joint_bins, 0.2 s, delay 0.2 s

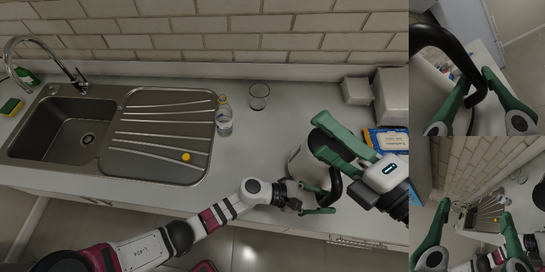R joints 76 2 41 -99 72 15, 580 140 392, 11 97 -23, 21 -25 -95, 100. L joints 30 3 53 -82 39 -110, 628 42 115, 70 -71 -9, -71 -67 -22, 21. Torso joints 839. Camera 333 88 741, 21 47 -86, 81 -58 -12

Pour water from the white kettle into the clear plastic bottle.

128 128 128 128 128 128 255 125 133 138 120 132 145 1 128
